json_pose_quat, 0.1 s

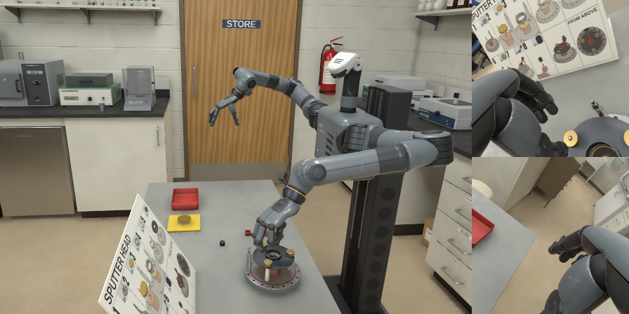R 521 -272 290, 0 -1 -100, 100 0 0, 96, tips 17 -13 122, 29 106 123, 6 107 125, -18 107 121. L 452 510 140, 1 -1 -100, -86 -51 -1, 36, tips 17 -20 123, 26 -73 124, 6 -72 124, -13 -40 66. Base. Camera 636 1342 681, -10 -94 -33, -99 10 2
{"right": {"position": [0.521, -0.272, 0.290], "rotation": [0.004, 0.707, 0.708, -0.001], "gripper": 0.096, "thumb": [0.017, -0.013, 0.122], "index": [0.029, 0.106, 0.123], "middle": [0.006, 0.107, 0.125], "ring": [-0.018, 0.107, 0.121]}, "left": {"position": [0.452, 0.510, 0.140], "rotation": [0.001, 0.867, -0.497, 0.007], "gripper": 0.036, "thumb": [0.017, -0.020, 0.123], "index": [0.026, -0.073, 0.124], "middle": [0.006, -0.072, 0.124], "ring": [-0.013, -0.040, 0.066]}, "base": [0.000, 0.000, 0.000]}

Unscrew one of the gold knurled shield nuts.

{"left": {"position": [0.452, 0.511, 0.133], "rotation": [-0.001, 0.868, -0.497, 0.006], "gripper": 0.015, "thumb": [0.016, -0.032, 0.123], "index": [0.025, -0.063, 0.124], "middle": [0.006, -0.060, 0.124]}}
